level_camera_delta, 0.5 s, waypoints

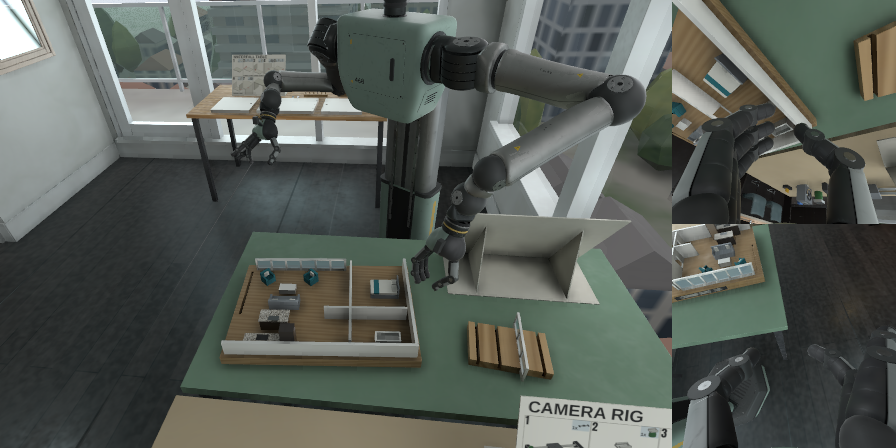R -292 648 1283, -16 70 -69, -98 0 22, 56, tips 0 -37 145, 23 98 133, 0 36 147, -23 100 132. L 216 704 710, -29 95 -13, 69 11 -71, 21, tips 0 20 144, 23 -19 146, 0 -19 146, -23 -19 146. Base. Camera 868, -2 59 81, 100 3 0

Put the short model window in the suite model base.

R500500500500500500501t500499500i500504496m500501500r500505496 L666523407496452500501t500499500i500500500m500501500r500499500 B500500500
